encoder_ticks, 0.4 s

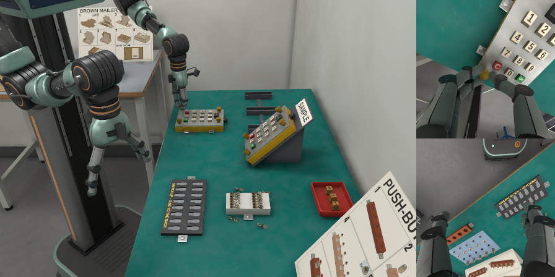R joints 14 -7 100 -7 -114 -91, 476 -203 202, 0 0 -100, 0 100 0, 126, tips 0 -75 146, 12 74 147, -12 74 147. L joints -43 27 119 20 -73 165, 186 327 59, 0 0 -100, 87 -48 0, 8, tips 0 13 145, 12 -12 147, -12 -11 147. Torso joints 889. Base. Camera 1031 -570 679, -53 66 -54, 79 61 -4
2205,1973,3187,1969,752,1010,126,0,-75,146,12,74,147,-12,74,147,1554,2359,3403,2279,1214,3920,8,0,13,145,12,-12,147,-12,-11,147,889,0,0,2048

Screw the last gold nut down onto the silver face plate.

2205,1973,3187,1969,752,1010,126,0,-75,146,12,74,147,-12,74,147,1558,2351,3393,2275,1218,3912,0,0,6,143,12,-6,144,-12,-5,145,889,0,0,2048
